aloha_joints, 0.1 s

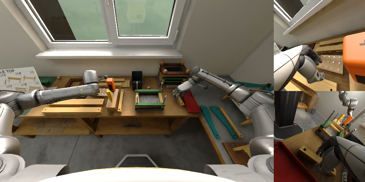R joints 47 57 -51 75 111 -78 -88, 612 -364 44, -1 0 -100, -24 97 0, 31, tips 15 26 134, 25 74 136, 7 74 136, -12 76 131. L joints 49 62 -68 117 33 -90 108, 624 317 123, 0 0 -100, -77 -63 0, 35, tips 14 -25 134, 25 -76 135, 7 -76 135, -11 -77 132. Torso joints 732. Base. Head 0 49. Camera 134 0 668, 66 0 -75, 0 -100 0
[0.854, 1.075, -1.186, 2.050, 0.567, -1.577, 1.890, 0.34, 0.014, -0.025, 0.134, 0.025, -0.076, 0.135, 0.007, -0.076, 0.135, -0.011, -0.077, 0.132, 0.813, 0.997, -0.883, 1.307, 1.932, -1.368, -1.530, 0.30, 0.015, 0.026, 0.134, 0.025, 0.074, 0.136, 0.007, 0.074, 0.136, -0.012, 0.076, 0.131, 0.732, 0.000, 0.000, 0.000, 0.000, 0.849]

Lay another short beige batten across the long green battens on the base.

[0.854, 1.075, -1.186, 2.050, 0.567, -1.577, 1.891, 0.33, 0.015, -0.025, 0.134, 0.025, -0.076, 0.135, 0.007, -0.076, 0.135, -0.012, -0.078, 0.132, 0.805, 0.984, -0.885, 1.291, 1.920, -1.360, -1.545, 0.07, 0.017, 0.035, 0.135, 0.025, 0.068, 0.136, 0.007, 0.068, 0.136, -0.012, 0.066, 0.131, 0.732, 0.000, 0.000, 0.000, -0.001, 0.849]
